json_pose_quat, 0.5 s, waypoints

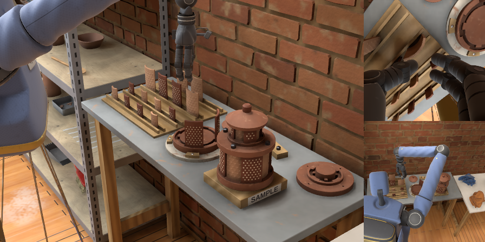R 659 42 178, -3 -7 -100, -43 -90 7, 20, tips 0 -22 177, 15 21 179, -15 20 178. Base. Camera 332 -1576 826, 16 88 -45, 98 -20 -3
{"arm": {"position": [0.659, 0.042, 0.178], "rotation": [0.036, 0.975, -0.218, -0.008], "gripper": 0.020, "thumb": [0.000, -0.022, 0.177], "index": [0.015, 0.021, 0.179], "middle": [-0.015, 0.020, 0.178]}, "base": [0.000, 0.000, 0.000]}

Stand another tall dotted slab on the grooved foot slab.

{"arm": {"position": [0.638, 0.129, 0.155], "rotation": [0.027, 0.857, -0.515, -0.020]}}
